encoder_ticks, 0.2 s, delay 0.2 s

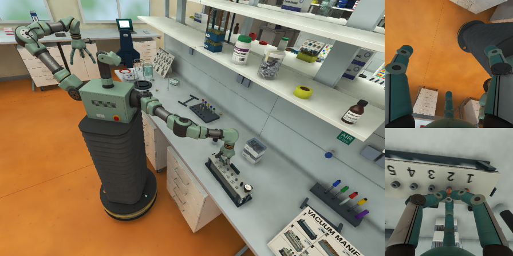R joints 85 135 -96 54 -110 96 59, -181 -794 1030, 3 -8 -100, 98 19 1, 9, tips 0 -13 146, 11 6 145, -10 7 145. L joints -1 140 26 105 -74 115 -98, 319 318 1367, 0 0 -100, 0 -100 0, 142, tips 0 82 147, 71 -41 147, -71 -41 147. Torso joints 448. Base. Camera -927 -545 1903, 77 -1 -64, 8 -99 11
3020,3589,959,2667,794,3136,2715,9,0,-13,146,11,6,145,-10,7,145,2041,3639,2345,3244,1208,3355,929,142,0,82,147,71,-41,147,-71,-41,147,448,0,0,2048

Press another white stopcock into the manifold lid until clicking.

3018,3589,961,2665,796,3137,2713,13,0,-15,146,12,6,144,-13,7,144,2041,3639,2346,3245,1209,3355,929,142,0,82,147,71,-41,147,-71,-41,147,448,0,0,2048
